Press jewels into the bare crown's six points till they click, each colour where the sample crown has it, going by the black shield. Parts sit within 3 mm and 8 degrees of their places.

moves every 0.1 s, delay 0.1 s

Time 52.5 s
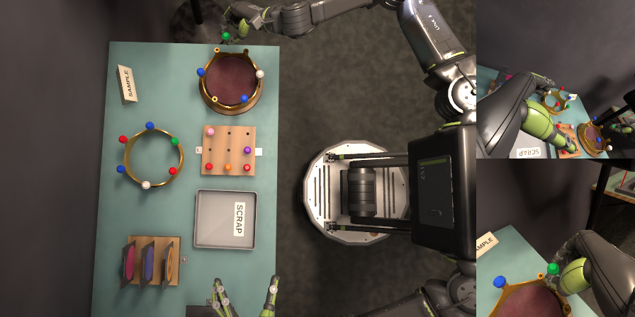C585 R493728351447580471451500587009t515530624i516562625m507545562r490543555l478542551e601704371 L507684199494529595600501506096t515512623i521394624m504394625r487393622l472396602e574736151

R485504489
R486507489
R493509494
R499510498t503516495
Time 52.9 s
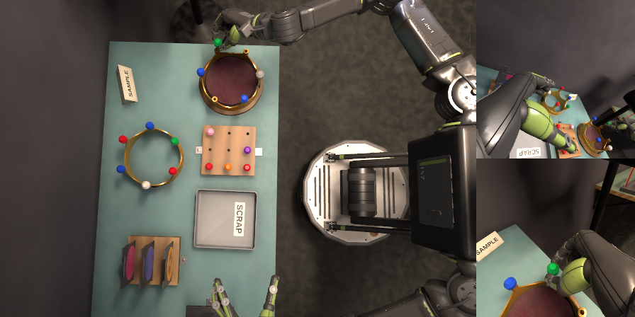C585 R487731347448580471451500587009t515530624i516562625m507545562r490543555l478542551e595706368 L507684198494529595600501506096t515512623i521394624m504394625r487393622l472396602e574736151

R501509499
R501507499
R501506499
R501505499
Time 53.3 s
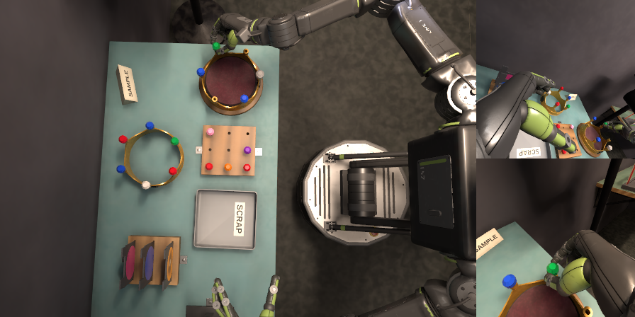C585 R487735347447580471452500587009t517530624i516562625m507545562r490543555l478542551e596707368 L507684199494529595600501506096t515512623i521394624m504394625r487393622l472396602e574736151

R502504500
hold
hold
R501496499t499516496
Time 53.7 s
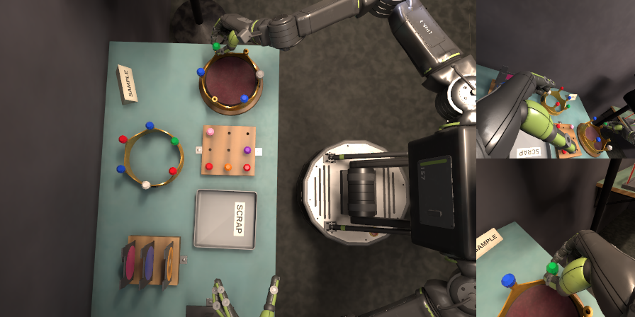C585 R487735347447580471452500587008t518530624i516562625m507545562r490543555l478542551e596707368 L507684198494529595600501506096t515512623i521394624m504394625r487393622l472396602e574736151

R502488500
R508482504
R516481508
R519486509
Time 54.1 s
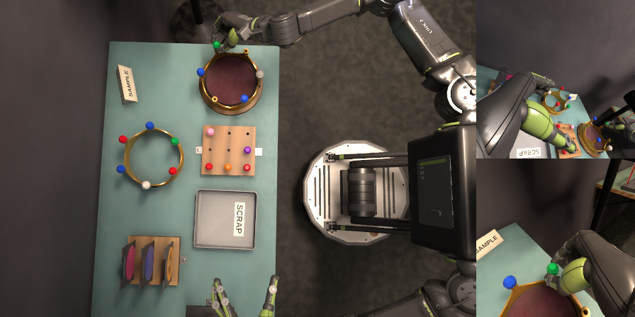C585 R490730349447580471452500587009t516530624i516562625m507545562r490543555l478542551e599705370 L507684198494529595600501506096t515512623i521394624m504394625r487393622l472396602e574736151

R517492508
R510497505
hold
R501499499
